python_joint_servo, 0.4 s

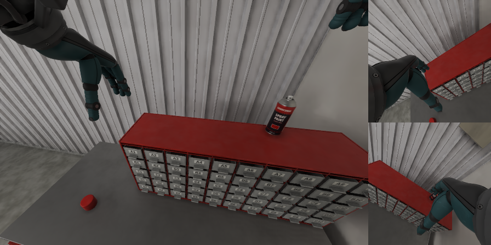R joints 157 25 -100 65 113 -104 40, 434 -151 813, 0 0 -100, 100 0 0, 96, tips 15 -12 123, 21 106 124, 4 106 125, -13 107 122. L joints 146 49 -99 96 -78 95 -131, 472 227 670, 1 0 -100, -100 -4 -1, 96, tips 15 12 123, 21 -106 124, 4 -106 125, -13 -107 122. Torso joints 711. Base. Camera 246 16 793, 80 15 -57, 19 -98 0
right.servo_j([2.738, 0.445, -1.754, 1.132, 1.979, -1.811, 0.695])
right.gripper.move(0.096)
right.move_thumb(0.015, -0.012, 0.123)
right.move_index(0.021, 0.106, 0.124)
right.move_middle(0.004, 0.106, 0.125)
right.move_ring(-0.013, 0.107, 0.122)
left.servo_j([2.547, 0.847, -1.720, 1.671, -1.368, 1.663, -2.292])
left.gripper.move(0.096)
left.move_thumb(0.015, 0.012, 0.123)
left.move_index(0.021, -0.106, 0.124)
left.move_middle(0.004, -0.106, 0.125)
left.move_ring(-0.013, -0.107, 0.122)
torso.move(0.711)
base.move(0.000, 0.000, 0.000)

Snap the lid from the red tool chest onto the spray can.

right.servo_j([2.738, 0.444, -1.754, 1.130, 1.978, -1.812, 0.694])
left.servo_j([2.544, 1.129, -1.790, 1.944, -1.451, 1.632, -2.266])
